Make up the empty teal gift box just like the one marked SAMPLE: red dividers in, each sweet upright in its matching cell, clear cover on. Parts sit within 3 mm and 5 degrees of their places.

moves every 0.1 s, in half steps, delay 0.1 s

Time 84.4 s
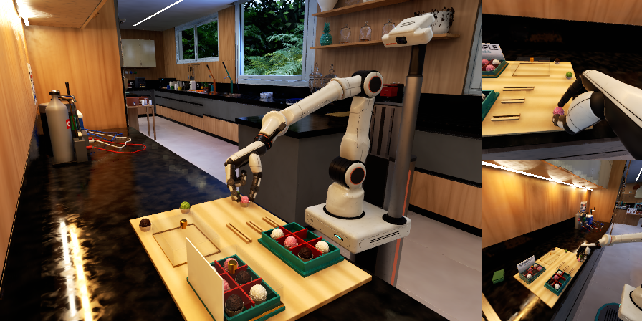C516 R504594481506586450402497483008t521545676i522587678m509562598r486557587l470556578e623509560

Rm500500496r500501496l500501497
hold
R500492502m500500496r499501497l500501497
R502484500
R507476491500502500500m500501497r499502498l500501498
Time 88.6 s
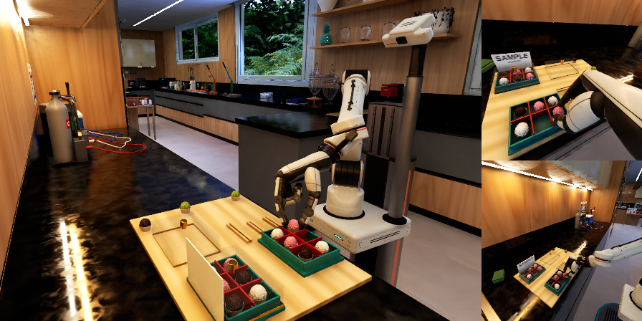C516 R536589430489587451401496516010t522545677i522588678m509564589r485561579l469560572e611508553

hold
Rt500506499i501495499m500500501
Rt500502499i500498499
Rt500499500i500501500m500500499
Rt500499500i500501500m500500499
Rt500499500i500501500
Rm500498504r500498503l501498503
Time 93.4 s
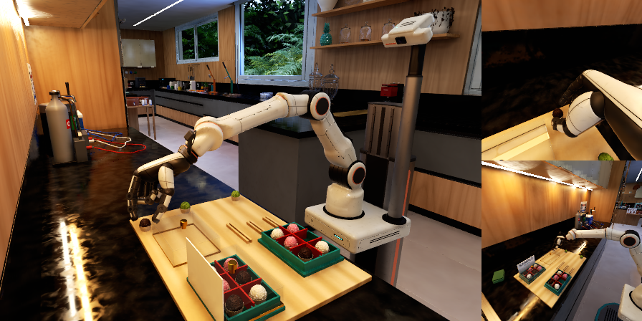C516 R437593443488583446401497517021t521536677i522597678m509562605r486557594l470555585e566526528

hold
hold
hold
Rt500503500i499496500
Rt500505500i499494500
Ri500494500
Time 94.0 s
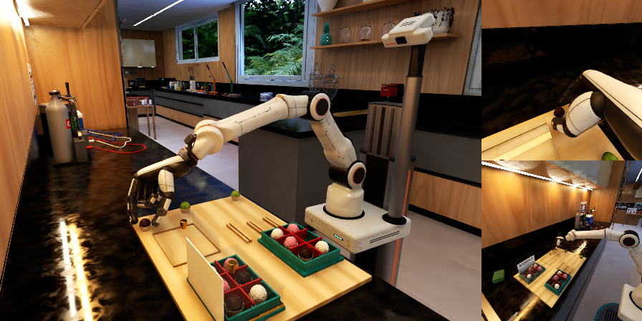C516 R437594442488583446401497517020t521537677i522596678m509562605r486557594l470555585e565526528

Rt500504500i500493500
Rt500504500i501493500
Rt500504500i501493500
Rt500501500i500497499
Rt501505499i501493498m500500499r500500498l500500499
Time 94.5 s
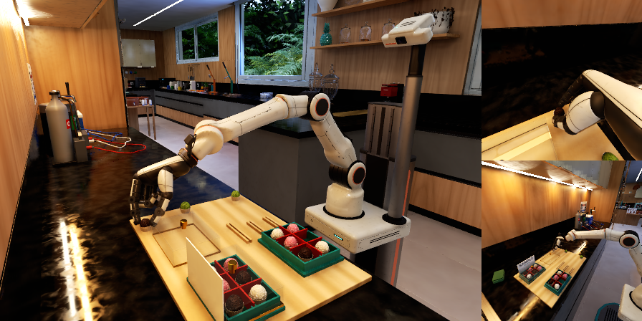C516 R437594442488583446401497517011t521543677i522587679m509562605r486557594l470555585e565526528

R502500502t501510497i502489496m500499495r500500496l501500496
Rt501513496i502488496r500500496l501501496
Rm500500495r500500496l501501496
Rt501514496i502487496m500500495r499500496l501501496
Rr499500496
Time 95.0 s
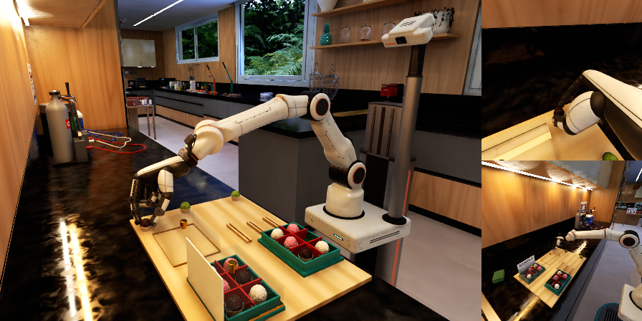C516 R437594442488583446401497517009t522543676i522585678m509561600r486557589l470556580e566526528

Rm500500496r500501496l500501497
Rm500500496r500501496l500501497
R500496502
R500490502m500500496r500501496l500501497
R502480502
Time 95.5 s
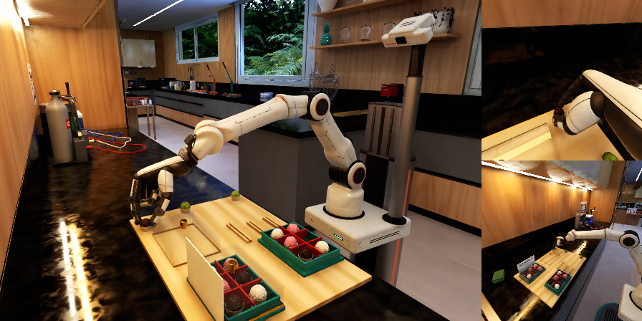C516 R437594442488583446401497517009t522543676i523585678m509562594r486558583l470558575e565526528

R508464501t501513497m500501497r499502498l500501498
R518452498
R545442491m500502498r499502499l500501499
R572442486
R591452482
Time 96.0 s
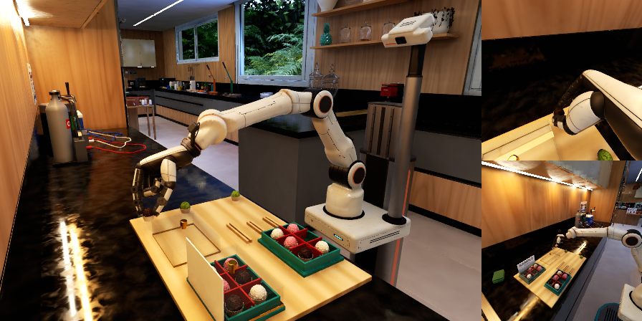C516 R441585441488583446402497517009t522543676i523585678m510563590r486560580l469559573e570523529

R599468481
R601480480
R603486480502498498500
R605490480
R607494480
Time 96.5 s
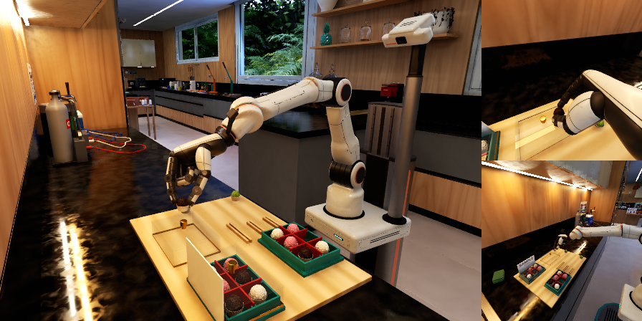C516 R467576435487583446402496517010t522543676i523585678m510564589r485561580l469560572e587514535

R607500480
R607504480
R605504480
R607506480
R607508478
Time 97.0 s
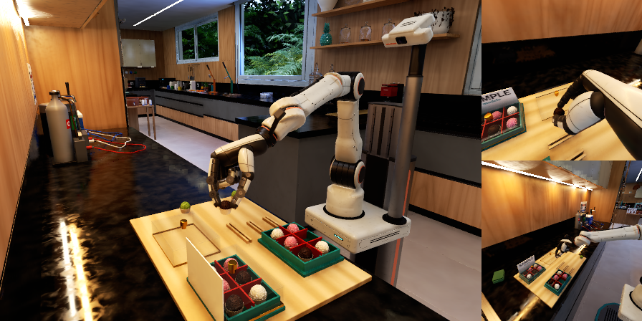C516 R495576429487583446402496517010t522543676i523585678m510564589r485561580l469560572e601510542

R605510480
R603514480
R603516480
R605518480
R599518481
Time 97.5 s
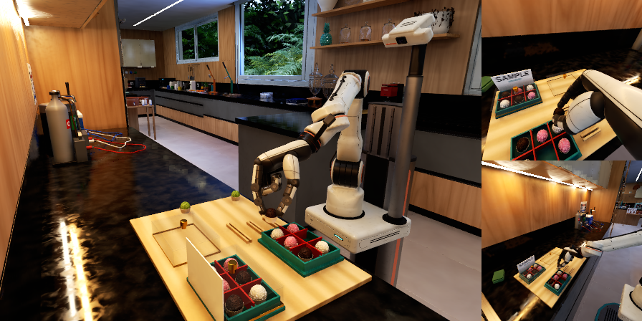C516 R523579423487583446402496517010t522543676i523585678m510564589r485561580l469560572e608508548

R582520483
R558518489
R531512496500498498500
R510504501
hold
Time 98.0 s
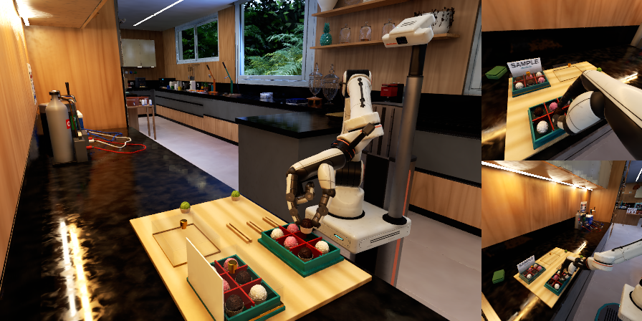C516 R542583419487583446402496517010t522543676i523585678m510564589r485561580l469560572e610508549

R500500502t502514497i501488497r500501499
hold
hold
hold
R498500504
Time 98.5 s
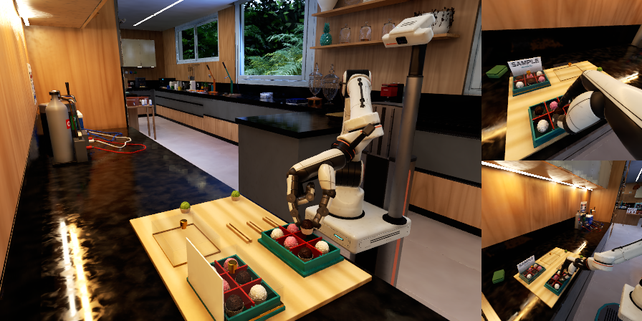C516 R542584419488584446401496516009t522544677i522586679m510564589r486561579l469560572e610508549

hold
hold
hold
R502502502t501511497i502488496
R502508500t501509497i502489497
R502516500t500509497
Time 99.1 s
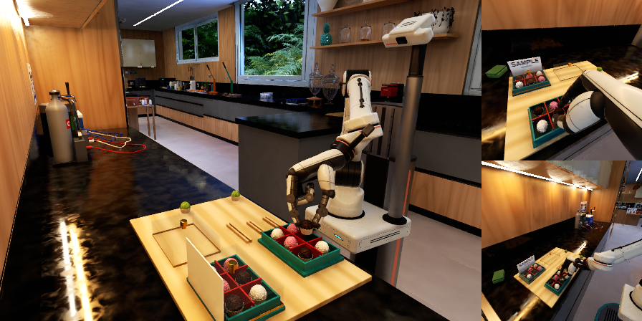C516 R542584419488584446401496516009t522544677i522586679m510564589r486561579l469560572e610508549

R500518502t500509498i501491498
R500516502t500508498
R500510502
R500506502i501492497
R500504504
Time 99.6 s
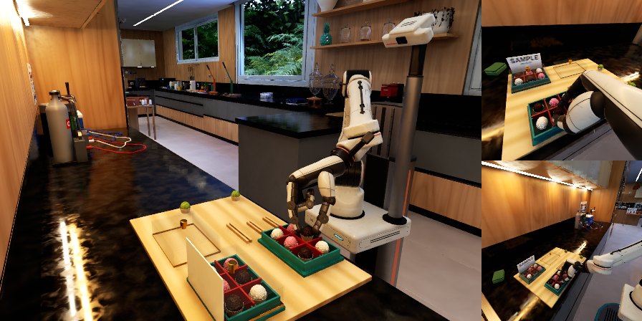C516 R542589419488584446401496516010t522544677i522586679m510564589r486561579l469560572e610508548

Ri501492498
hold
hold
hold
Rt500506498i501494498m500500501r500500501
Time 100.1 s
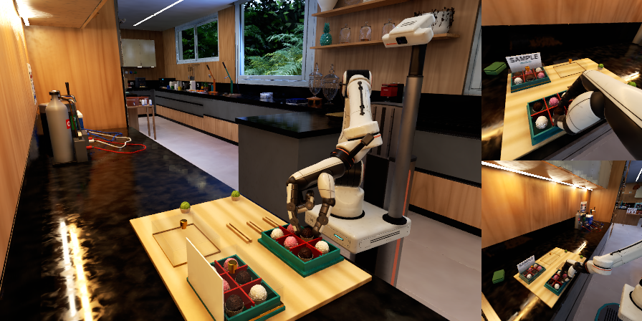C516 R542589419488584446401496516010t522544677i522586679m510564589r486561579l469560572e610508548

Rt500502500i500498500m500500501r499500500
R500498502t500499500i500501500m500500499r500500499
Rt500499500i500501500m500500499r500500499
Rt500498500i500502500
Rt500499500i499503500m500500503r500499502l500499502
Rt500501500m500496506r500499505l501498505
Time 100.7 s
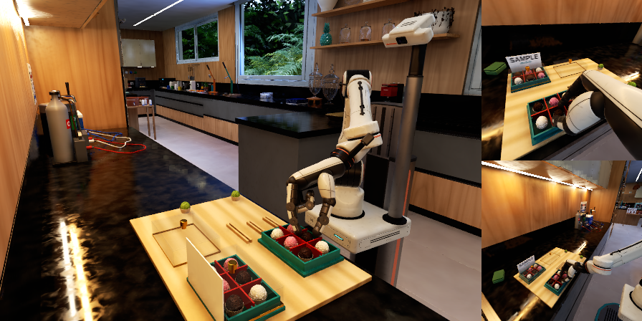C516 R542589419488584446401496516013t522542677i522588679m510564588r486561579l469560572e610508548

Rt500502500i500501499m499500508r500498505l502496506
Rm499497508r500498509l501498507
Ri500499499m499501510
Rr500499507l500500504
Rt499499500i499500500m500502505r500500503
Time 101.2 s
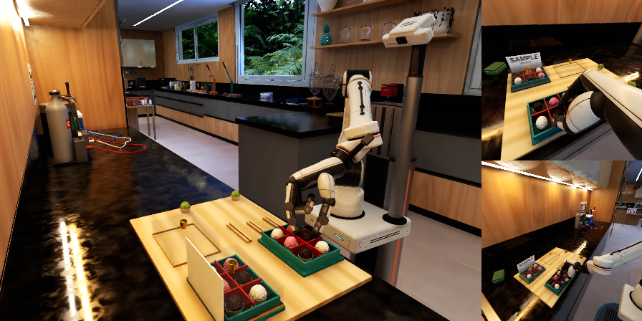C516 R542589419488584446401496516011t522543677i522590678m509561601r486558590l469556581e610508548

R500492502t499494500i499506500m500500503r500500503l501500502
R500482502i500506500m500500502l501500502
R502472504502498498500
R501466508506496497500
R503470512513490493500
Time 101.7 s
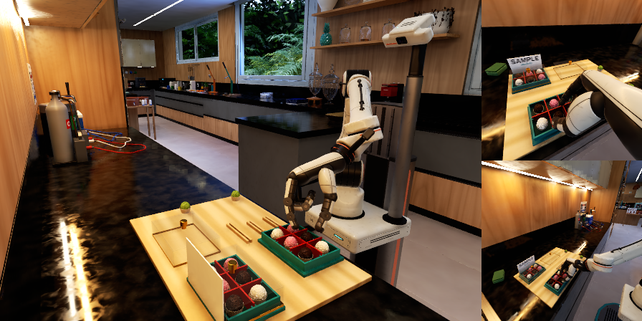C516 R542585419489584447401497515019t521538677i522595678m509562606r486558594l470556584e610508548

R508482515520484486500
R512490516522478482500
R515492514520474482500
R517492512518472482500
R519492510514470482500
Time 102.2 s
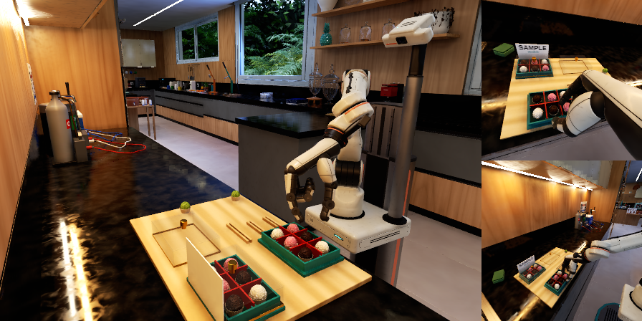C516 R546582423509592463400509498020t521538677i522595678m509562606r486558594l470556584e610508549

R519494506510468483500
R518494504506466485500
R514494500504464486500
R512494497499464488500
R509494493495464489500
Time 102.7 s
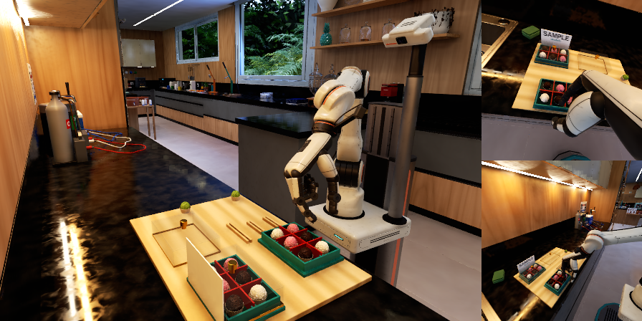C516 R552581424531592477408524469020t521538677i522595678m509562606r486558594l470556584e608508547

R503494490489464493500
R497494488484466496500
R494496485482468498500
R486496484480470502500
R480494484477472505500
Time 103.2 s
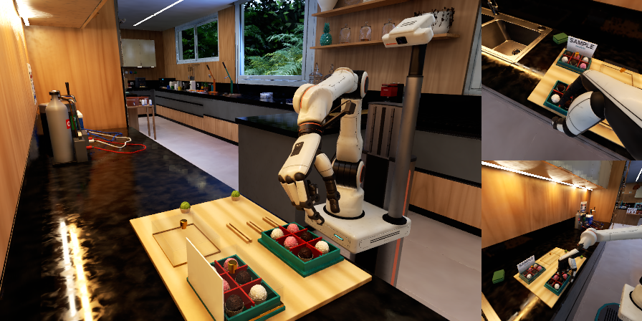C516 R553580420543588479424522439020t521538677i522595678m509562606r486558594l470556584e605509545

R474494483475474509500
R468496484475476511500
R459496485472480515500
R453496485472482519500
R449496488471486521500
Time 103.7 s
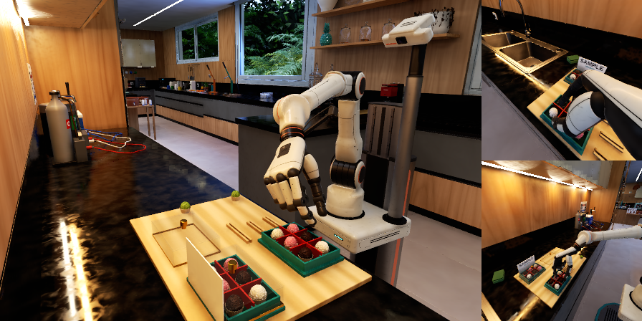C516 R544578415539587470440498420020t521538677i522595678m509562606r486558594l470556584e601510542

R443496489471490523500
R444498494475494523500
R452502498482496520500
R470510501486498513500
R488522503
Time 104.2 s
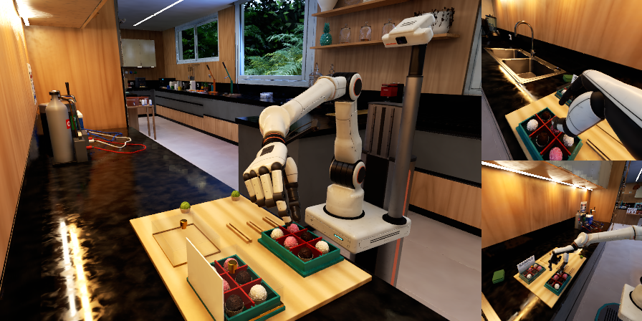C516 R529578411525586455451471418020t521538677i522595678m509562606r486558594l470556584e597510541

R500522502
hold
hold
hold
hold
R502512504
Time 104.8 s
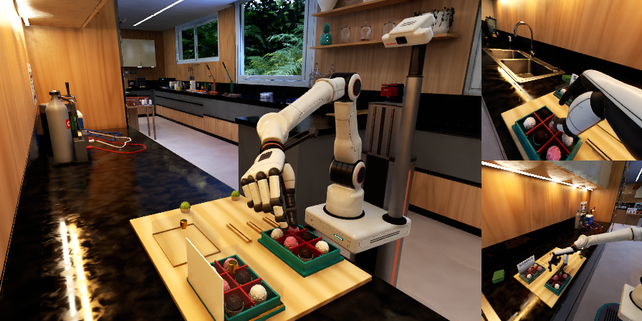C516 R529581411524585454451469418020t521538677i522595678m509562606r486558594l470556584e596511540

R502524504500500502500
R500528504
R500520502
R502512504
R502506502
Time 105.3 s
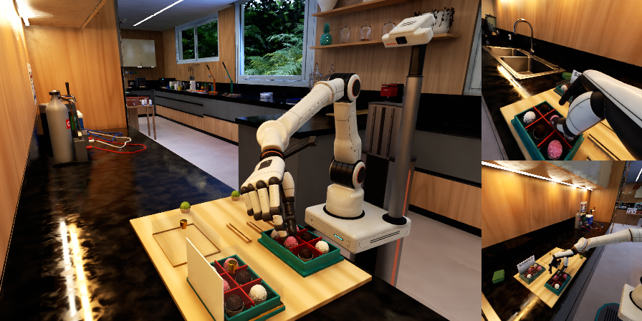C516 R529587411524586454451469418020t521538677i522595678m509562606r486558594l470556584e595511539

hold
R500500500
R498498498
hold
R500498500
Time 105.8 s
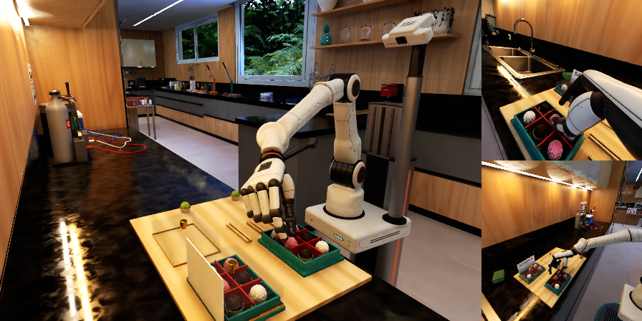C516 R528588411523586454451469418020t521538677i522595678m509562606r486558594l470556584e595511538

R500498500
hold
hold
R502494502
R502490504
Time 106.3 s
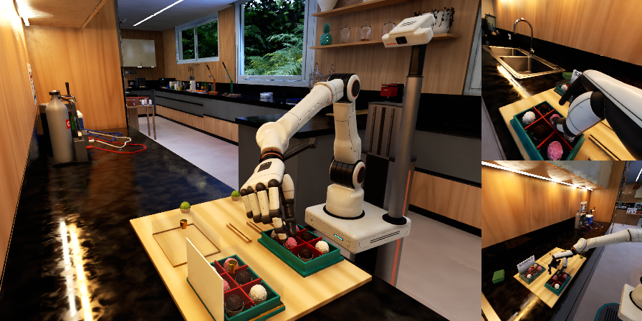C516 R528588410523586454451469418020t521538677i522595678m509562606r486558594l470556584e594511538

R502482504
R502476504
R502466504
R500462504
R500472502
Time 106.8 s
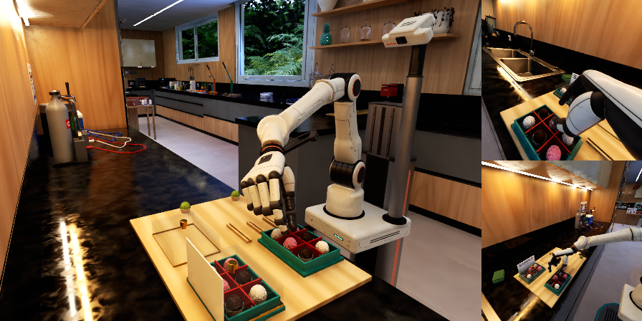C516 R528582411523585454451469418020t521538677i522595678m509562606r486558594l470556584e596511539

hold
hold
hold
R487494507500506498500t500498500i499502500
R470490513502514496500
R452488519503522494500
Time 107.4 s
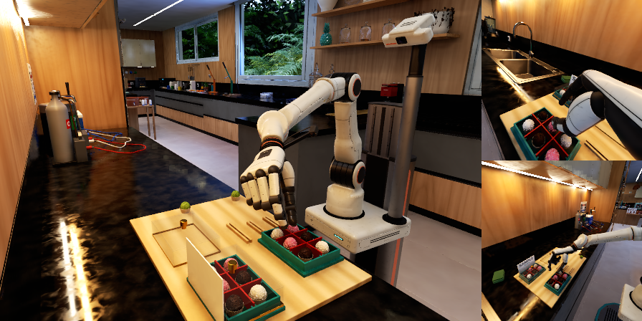C516 R527579411523586454450470419020t521537677i522596678m509562606r486558594l470556584e596511540

R437488523505528493500
R433490524505534493500
R433490522505536493500
R437492523503536492500
R437494523503536492500
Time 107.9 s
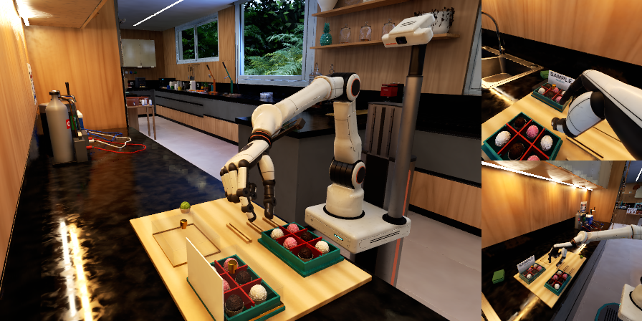C516 R511577416517586451428477434022t521536677i521597678m509562606r486558594l470556584e595511540

R439494521503536492500
R439494521503538490500
R441492521501538492500
R439494521501536492500
R439496523499536492500
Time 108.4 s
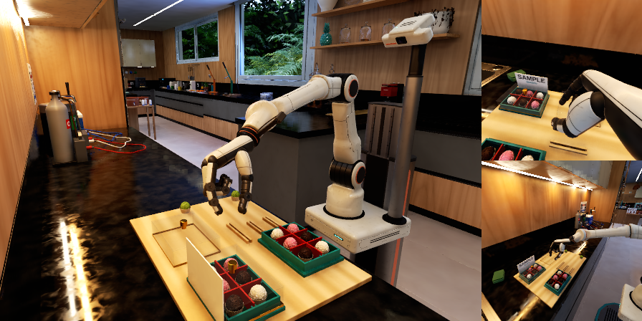C516 R493576421509585448408486462022t521536677i521597678m509562606r486558594l470556584e593512539

R435498525499538492500
R433498524499536492500
R429500524497534494500
R437504521496530496500
R452506519498524496500
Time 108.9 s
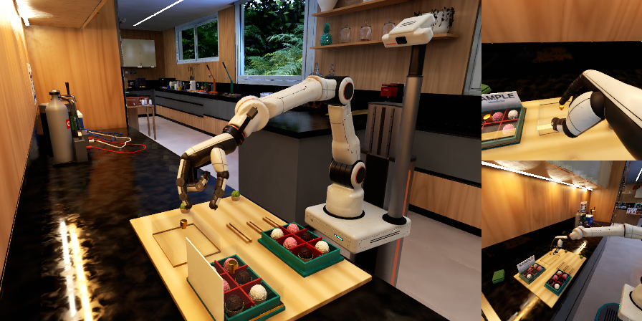C516 R475575427499583445400495494022t521536677i521597678m509562606r486558594l470556584e587514535

R475504511
hold
hold
R502498502
R500502500
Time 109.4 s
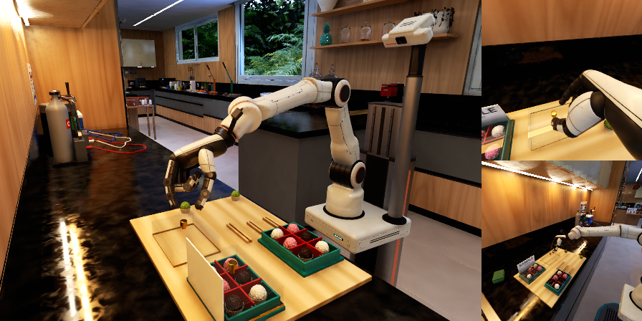C516 R468576429495583444400497504022t521536677i521597678m509562606r486558594l470556584e584515533

R495516493500502500500
R492530485500502502500
R494536483
R498534486
R499522492
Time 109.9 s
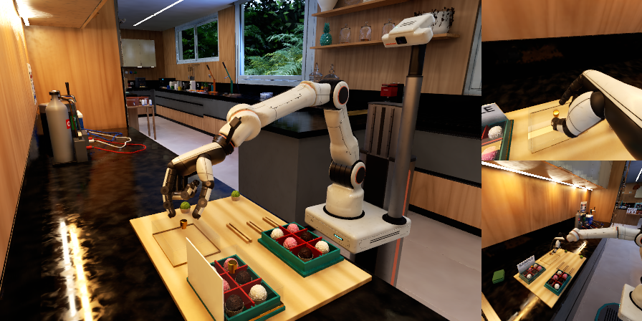C516 R467582426494583445400496505022t521536677i521597678m509562606r486558594l470556584e582517530

R500514496
R502506498
hold
hold
Rt500502500i500497500
Rt500505500i500495500
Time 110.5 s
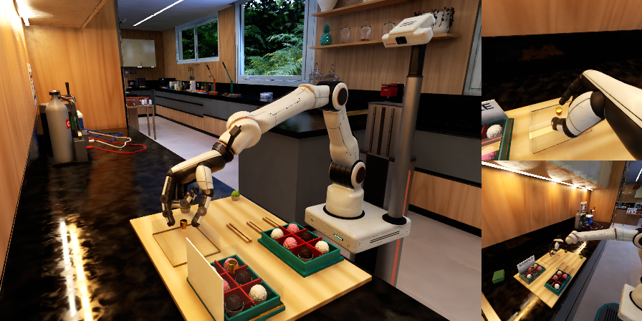C516 R466586424494583444400496505022t521536676i521597678m509562606r486558594l470556584e581518529

Ri500495500
Rt499504500i500495500
Rt499504500i500495500
Rt499504500i500495500
Rt499504500i500494500
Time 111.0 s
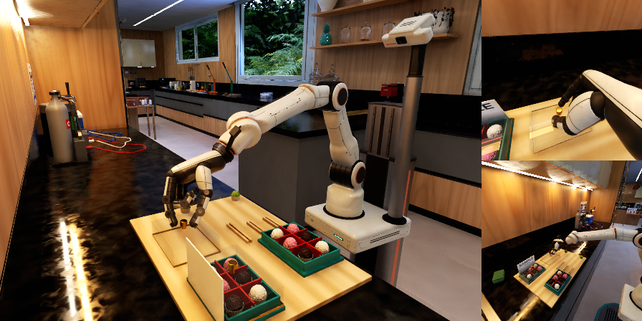C516 R466586424494583444400496505012t522542677i522590678m509562606r486558594l470556584e581518529

Rt499504500i501494500
Rt499504500i501494500
Rt499505500i501494500
Rt499505500i500499500
Rt498501499i500497499
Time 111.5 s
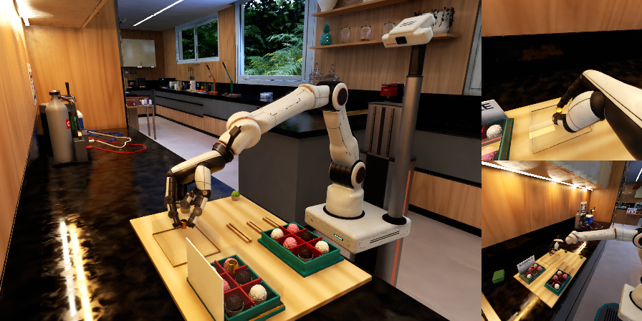C516 R466586424494583444400496505004t523547677i523583679m509562606r486558594l470556584e581518529

Rt499506498i501491497m500500498r500500499
Rt499512496i502485495m500499495r500500496l500500496
Rt500516495i503481494l501500496
Rm500500495r500500496l501501496
Rm500500495r500500496l501501496
Rr500500496
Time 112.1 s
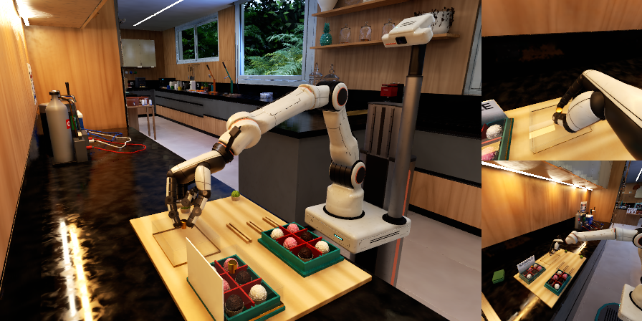C516 R466586424494583444400496505002t523549676i522581679m509562600r486558589l470556580e581518529

Rm500500496r500501496l500501497
R502498502m500500496r500501496l500501497
R502490502
R504480502m500500496r499501496l500501497
R508462501t500511497i502488496m500500496
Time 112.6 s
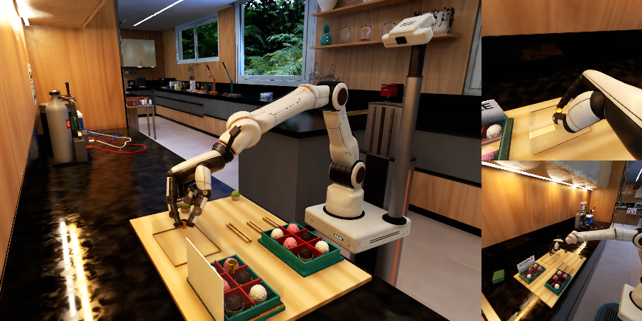C516 R466586424494583445400496505002t522548676i523581679m509562594r486558583l470558575e581518529

R520446500t501513496i502487495m500501496r499501497l500501498
R549442498500500502500t502515496i503485495r500502498
R579444495500500504500t502516495i503483494m500502498
R595458493r500502499
R602470492500500504500
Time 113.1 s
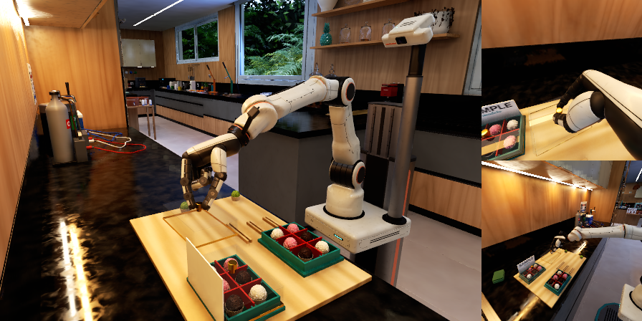C516 R479573423492583444400494505003t522548676i523581678m509564589r486560580l469559572e589514533

R604482492
R606486490502498502500
R608492490502498502500
R608496490500498502500
R608500492500498502500
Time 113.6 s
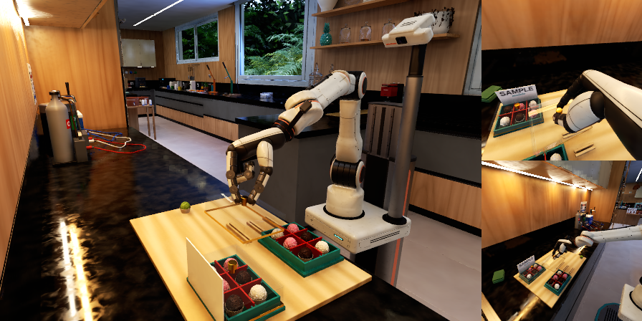C516 R507569420489582444401490505003t522548676i523581678m509564589r486561580l469559572e603509543

R608504490500498502500
R606508490500498502500
R600510491
R581514493500498500500t503516495i502484494
R561516495
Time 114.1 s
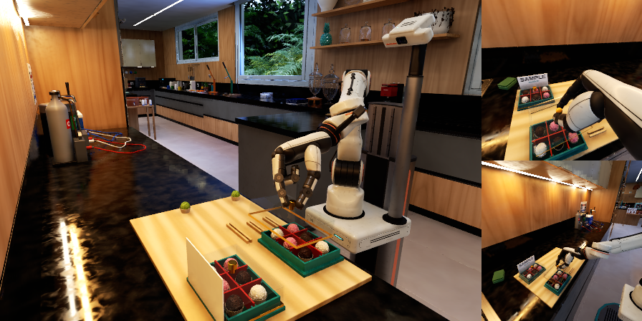C516 R534571416486581444401487505003t522548676i523581678m509564589r486561580l469559572e610508551

R532512498
hold
hold
hold
R502510502500504500500
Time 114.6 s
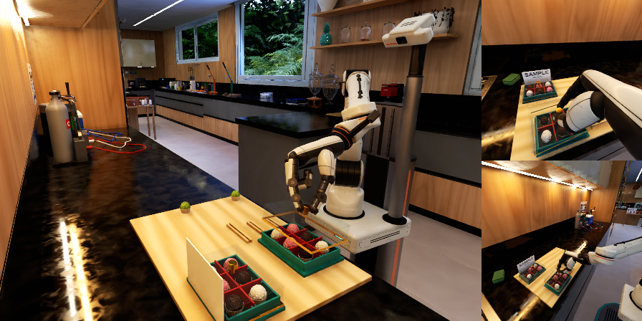C516 R540573416487582444401487504003t522548676i523581678m509564589r486561580l469559572e611508552

R502520500500508500500
R502522500500506500500
R500516502
R498510502
R498506502
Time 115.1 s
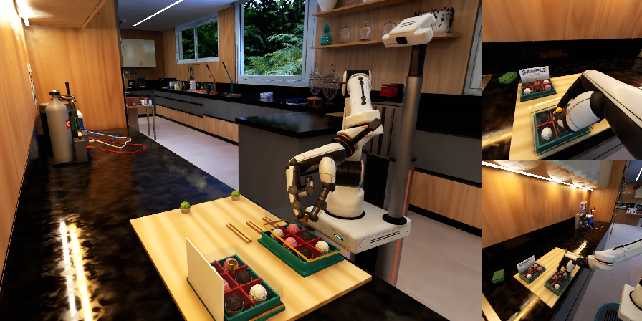C516 R540578415484582444401487508003t522548676i523581678m509564589r486561580l469559572e610508550

R494502503
R491500505
R489498505
R492498503
R492504503498502496500
